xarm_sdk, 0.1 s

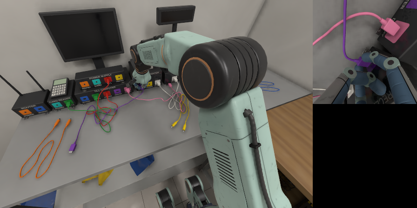R 639 65 45, 36 -1 -93, 93 1 36, 22, tips 0 27 101, 15 -7 143, -13 -7 143. Base. Head -21 47. Camera 87 182 491, 64 -24 -73, -35 -94 0
arm.set_servo_cartesian([639.4, 65.2, 44.9, 159.0, 0.8, 90.5])
arm.set_gripper_position(134)
arm.move_thumb(0.0, 26.7, 101.2)
arm.move_index(14.8, -6.8, 143.4)
arm.move_middle(-13.0, -6.9, 142.8)
base.move(0.0, 0.0, 0.0)
head.move(-20.6, 47.0)

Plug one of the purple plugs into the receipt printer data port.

arm.set_servo_cartesian([645.9, 62.7, 40.9, 159.2, 1.0, 90.5])
arm.set_gripper_position(43)
arm.move_thumb(0.0, 24.7, 95.2)
arm.move_index(-10.8, -2.5, 132.7)
arm.move_middle(10.0, -1.1, 133.1)
base.move(0.2, 0.1, 0.0)
